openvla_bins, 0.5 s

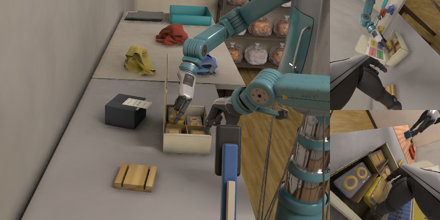R 39 8 1379, -39 79 47, -1 51 -86, 50, tips 15 4 125, 16 94 126, 6 45 63. L 122 67 1057, -40 84 36, 33 50 -80, 59, tips 13 7 124, 21 -88 126, 6 -45 62. Base. Camera 641, 5 -91 -41

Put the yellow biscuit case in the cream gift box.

124 145 143 128 128 128 94 128 128 128 128 128 128 128 128 128 128 128 128 128 128 128 159 128 128 128 128 128 128 128 128 128 128 128 128
